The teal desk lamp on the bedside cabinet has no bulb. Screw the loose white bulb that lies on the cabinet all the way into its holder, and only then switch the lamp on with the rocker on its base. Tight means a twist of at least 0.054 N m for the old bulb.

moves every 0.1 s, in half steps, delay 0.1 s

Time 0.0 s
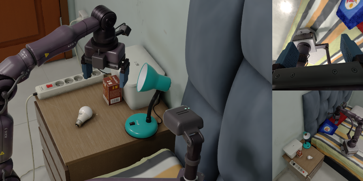C540 R482694494500600500594500465094e424664450

hold
R496508509
R490522522503500499500
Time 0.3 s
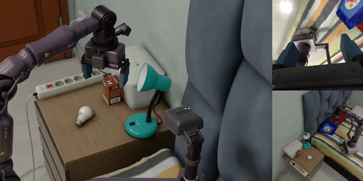C540 R482695494500600500594500465094e424664450

R483542538505502498500
R477560558508502497500
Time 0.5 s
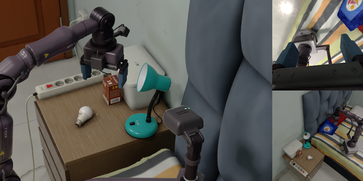C540 R480699498501600502594500465094e423664450

R470576572511502496500
R466586581511504496497
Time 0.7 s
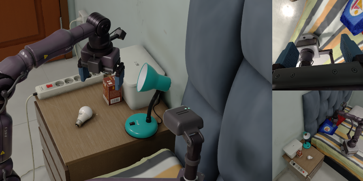C540 R477707506502600506593500464094e423664450

R465590585511504494500
R464592587511502494497
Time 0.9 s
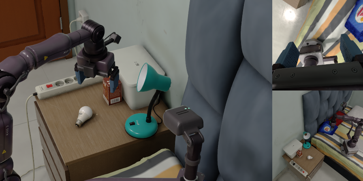C540 R473717515504599509593499462091e424665453

R464592587511502496500
R466592588512504497500
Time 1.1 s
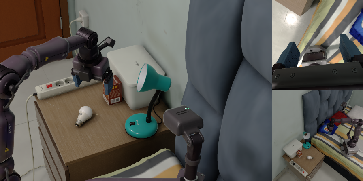C540 R469727525506599513592499462090e426666457

R466592588513504495500
R464592587511502494500
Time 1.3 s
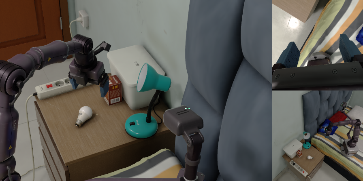C540 R467735532507598516592500460090e427666459

R464592587511502494497
R466592588513504495500
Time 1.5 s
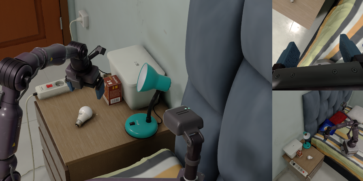C540 R461747544510597521591499460087e430670470

R466592588513504495500
R466592588511504494500
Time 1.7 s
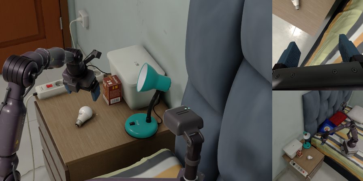C540 R458758553512596525591499458087e431675478

R465590590511502494500
R466590588513502495500
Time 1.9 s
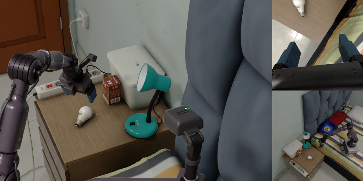C540 R454767563515595529590499457087e431681488

R469594585512504497497
R474596580511504496500
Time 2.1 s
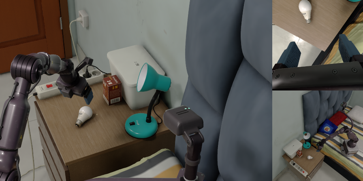C540 R450778572516593533590500456084e429688497

R482592571509502495500
R490588557506500496500
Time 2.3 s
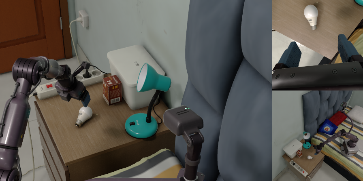C540 R447788580518592536589500455084e427698504

R500584546503500497500
R505582537503500497500
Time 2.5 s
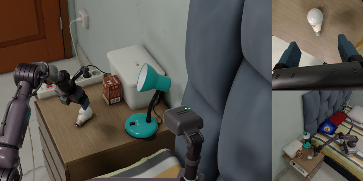C540 R447797585518591537589500455084e426706509

R508568527
R510552517
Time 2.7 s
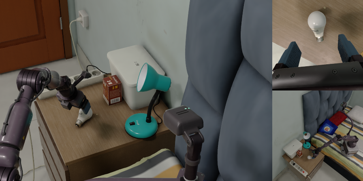C540 R447805588519591537589500455084e426714513

R509530510
R505512504
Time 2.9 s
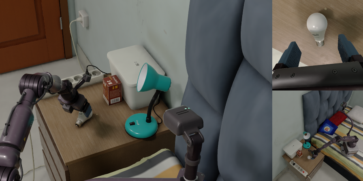C540 R448809589519591537589500455084e427718514

hold
hold
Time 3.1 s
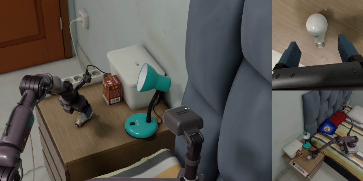C540 R448809589519591538589500455084e427718514

R502500501
R505508509
R510520517500502500500
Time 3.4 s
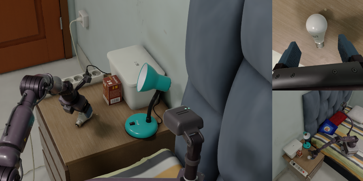C540 R448809590519591538589500455084e427718514

R514532528
R518538534500500500495
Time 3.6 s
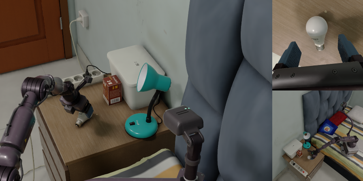C540 R450812592520591537589500454084e428725515

R517542531500500500500
R513540525500500500497
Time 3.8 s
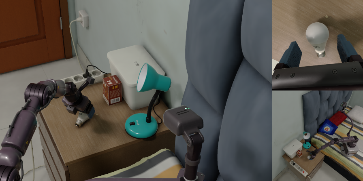C540 R452817596519591537589500454079e430734516

R509534519
R508526512502500501490
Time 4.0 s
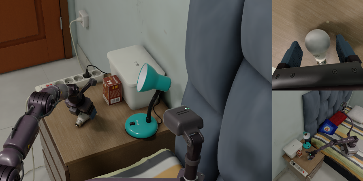C540 R453821598519591537589500454076e430742516

R504514506
R501506503
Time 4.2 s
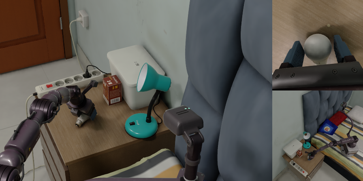C540 R454823599519591537589500454066e430745516

hold
hold
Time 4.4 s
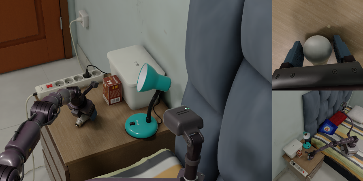C540 R454824600519591538589500454066e430746516

R500498500500500500486
hold
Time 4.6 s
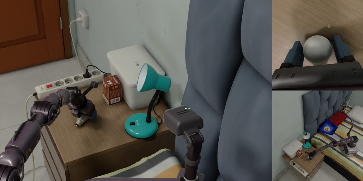C540 R453824600519591538589500454057e430746516

hold
hold
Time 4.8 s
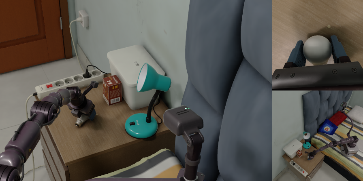C540 R453824600519591538589500454055e430746516

R497484497500490500496
R493466490500474500500
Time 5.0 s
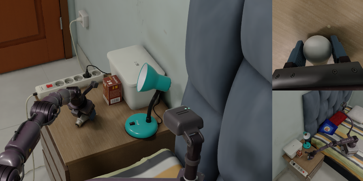C540 R453822599518591538590500457055e431743516

R489464480500452500500
R482474472500434500500
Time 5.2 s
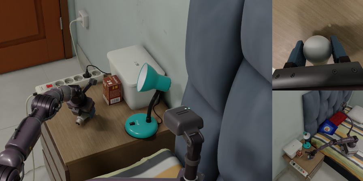C540 R452818597511591541596500473055e435735515

R477482468500422500500
R476486465500416500500
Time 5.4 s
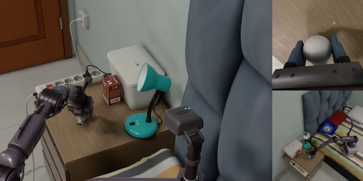C540 R450816594500591542600500501055e442729512

R477490464500412500500
R477492464500412500500
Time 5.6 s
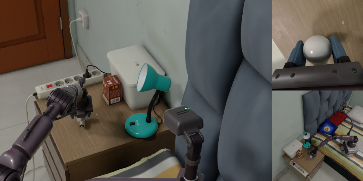C540 R447815590486591540594500533055e450729508

R478498462500414500500
R478500460500414500500
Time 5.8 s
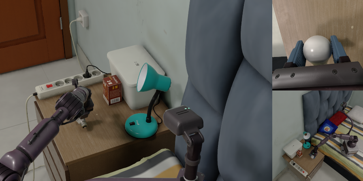C540 R445815586474591534579500562055e455731505

R480502461500414500500
R480504461500414500500
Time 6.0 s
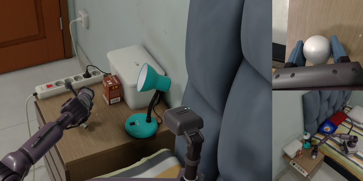C540 R442815581465591524555500583055e458735504

R478508460500414500500
R480512461500414500500
